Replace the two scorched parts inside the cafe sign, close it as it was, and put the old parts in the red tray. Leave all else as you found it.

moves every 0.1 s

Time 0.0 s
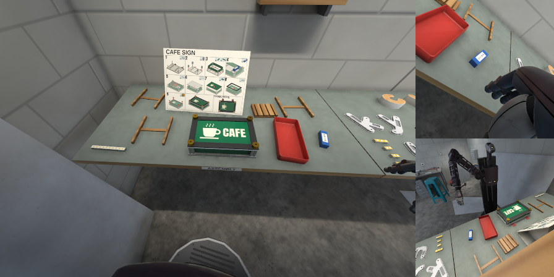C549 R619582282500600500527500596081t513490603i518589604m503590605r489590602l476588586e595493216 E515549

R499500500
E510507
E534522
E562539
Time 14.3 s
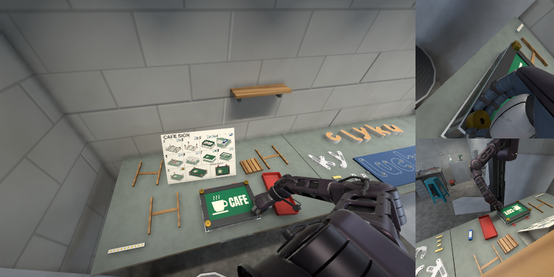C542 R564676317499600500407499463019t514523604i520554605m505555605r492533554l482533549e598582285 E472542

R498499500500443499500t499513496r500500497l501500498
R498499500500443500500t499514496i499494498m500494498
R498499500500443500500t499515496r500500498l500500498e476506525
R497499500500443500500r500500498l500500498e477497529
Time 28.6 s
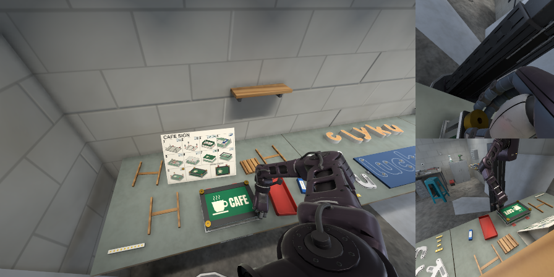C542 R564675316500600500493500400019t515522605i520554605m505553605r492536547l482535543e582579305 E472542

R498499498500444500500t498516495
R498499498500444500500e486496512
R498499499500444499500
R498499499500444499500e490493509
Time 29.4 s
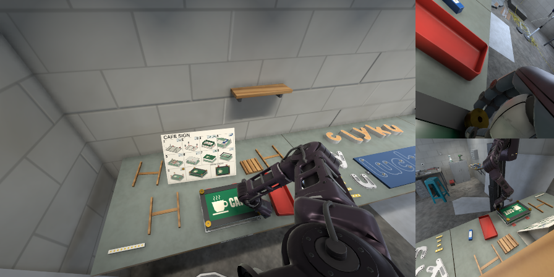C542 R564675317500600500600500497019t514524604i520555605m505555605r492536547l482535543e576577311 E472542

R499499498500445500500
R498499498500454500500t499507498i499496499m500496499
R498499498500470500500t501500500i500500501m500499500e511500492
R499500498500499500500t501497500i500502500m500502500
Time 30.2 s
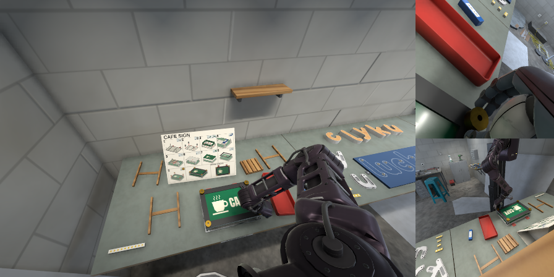C542 R565675316500600500600500497026t514520604i520559605m505558606r492536547l482535543e578577310 E472542

R499499500500562500500r500499504l501498502
R500500499500561500500r500499503l500499502
R499499499500561500500t499500500r500499505l501498503
R499499498500561500500l500499505
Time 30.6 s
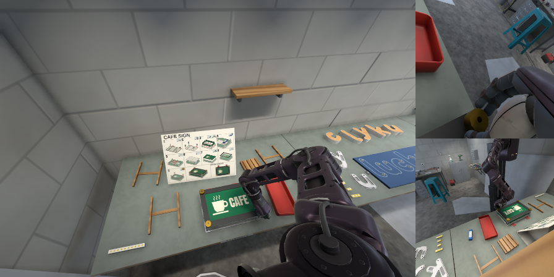C542 R564675317500600501559500420027t513519604i520559605m505559606r492535551l482534545e578579309 E472542

R499499498500560501500r500499504
R499500499500561501500
R499500499500561501500
R499499498500560500500
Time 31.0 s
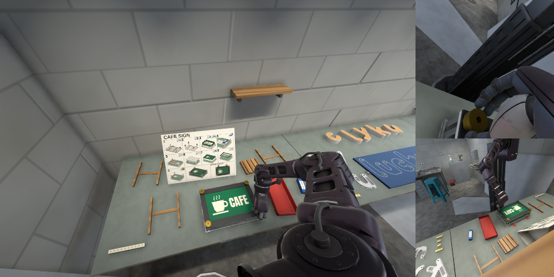C542 R564675317500600500474500403027t513519604i520559605m505559606r492534555l482533550e584579304 E472542

R500499498500560500500
R500499498500561501500i500496500m500494499r500500501
R499499498500561501500t500500501
R499499498500550500500i499495500m500494499
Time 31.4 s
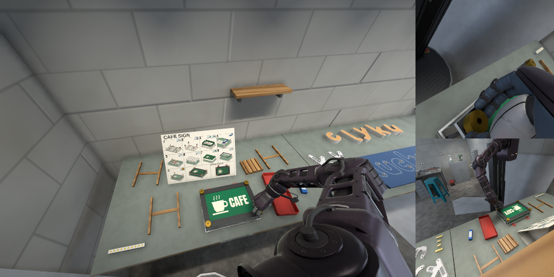C542 R564675317500600500409500459024t512519604i520556605m505555605r492534555l482533550e593575296 E472542

R500499498500531500500i499495500m500495500
R499500498501501500500i500495500m500499500
R498500499501468501500t500504499i500499500
R499500499500447500500t501510498i500498499m500496498r500500499
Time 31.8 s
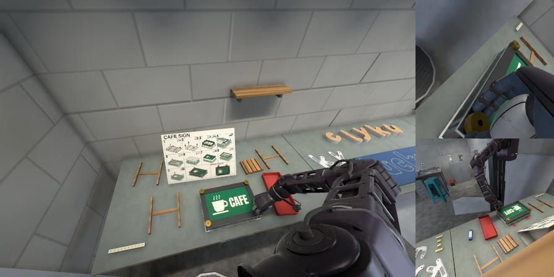C542 R564675317500600501403500474022t513519605i520553606m505554606r492534556l482533550e594575295 E472542

R499500500500441500500t501516496i499496498m500494497r500500497l501500498e476512522
R499500499500439499500t501517495i499493497m500493497
R498499499500438499500t500515496
R498499498499438499500t499515496i499492498m500493498r500500498l501500498
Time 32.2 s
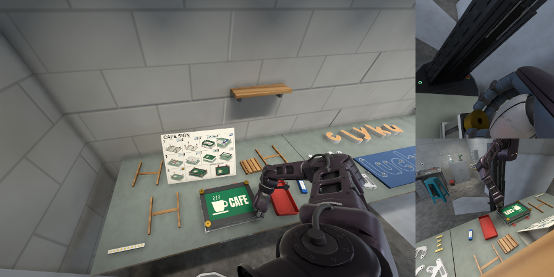C542 R564675316500600501455500411019t514522604i520553605m505553605r492534553l482533548e585578303 E472542

R499499498499438499500r500500498
R498499499500438500500r500500498l500500498e483498514
R498499499500438500500
R498499499500439500500t498515496m499493497r500500498l500500498e487495511
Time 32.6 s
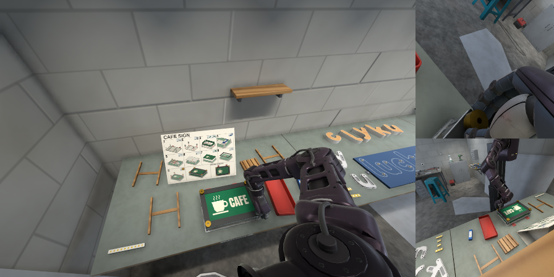C542 R564675316500600500541500409019t514522605i521553605m506553605r492534551l483533546e578578308 E472542

R498499499500439499500
R498499499500439500500
R498499499500439500500r499501498l500501499
R498499498500438500500
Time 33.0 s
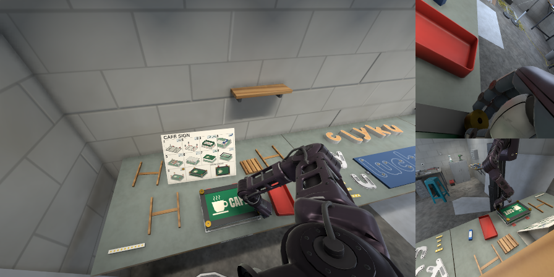C542 R565675317500600500599500483018t513522605i521553605m505553605r492534549l483533544e577577310 E472542

R497499498500438500500
R497499498499449500500t499507499i499496499m500496499
R497499498500468500500t501500500i500499500m500499500r501499501l500499500
R497499498500484500500t500497500i500502500m500502500
